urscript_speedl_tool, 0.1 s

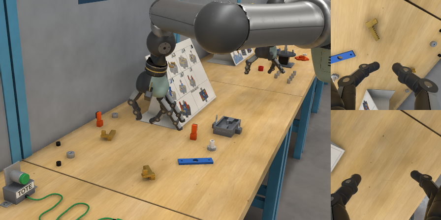R 429 463 1655, -7 92 38, 98 0 19, 90, tips 0 -55 145, 23 103 129, 0 53 147, -23 103 129. L -40 441 1037, -16 97 16, -97 -19 17, 22, tips 0 21 144, 23 -102 129, 0 -19 146, -23 -102 129. Base. Camera 619, 1 37 93, 100 -4 0

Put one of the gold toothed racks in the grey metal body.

speedl(in_tool([0.000, 0.000, 0.000, 0.00, 0.00, 0.00]), a=5) # right
rq_move(74) # right
set_thumb([0.000, 0.000, 0.000]) # right
set_index([0.000, 0.000, 0.000]) # right
set_middle([0.000, 0.000, 0.000]) # right
set_ring([0.000, 0.000, 0.000]) # right
speedl(in_tool([0.017, 0.026, 0.042, -0.02, 0.33, 1.26]), a=5) # left
rq_move(211) # left
set_thumb([0.000, 0.000, 0.000]) # left
set_index([0.000, 0.000, 0.000]) # left
set_middle([0.000, 0.000, 0.000]) # left
set_ring([0.000, 0.000, 0.000]) # left
set_base([0.000, 0.000, 0.00])
